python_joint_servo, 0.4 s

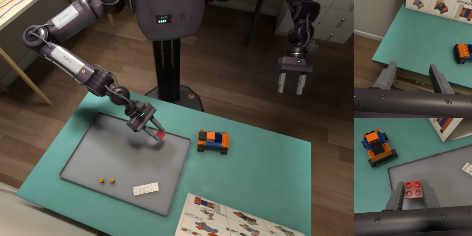R joints 53 67 -70 116 -33 -10 -105, 526 -130 102, 51 56 -66, 74 -68 0, 31. L joints 105 107 -105 122 -42 0 -95, 493 393 201, 73 -24 -64, -31 -95 1, 60. Torso joints 679. Base. Camera 883 -130 807, -50 10 -86, 20 98 0
right.servo_j([0.933, 1.167, -1.222, 2.020, -0.573, -0.179, -1.841])
right.gripper.move(0.031)
left.servo_j([1.831, 1.868, -1.830, 2.126, -0.728, -0.005, -1.651])
left.gripper.move(0.060)
torso.move(0.679)
base.move(0.000, 0.000, 0.000)

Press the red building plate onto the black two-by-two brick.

right.servo_j([1.034, 0.877, -1.236, 1.852, -0.723, -0.122, -1.924])
right.gripper.move(0.020)
left.servo_j([1.831, 1.870, -1.830, 2.126, -0.728, -0.004, -1.652])
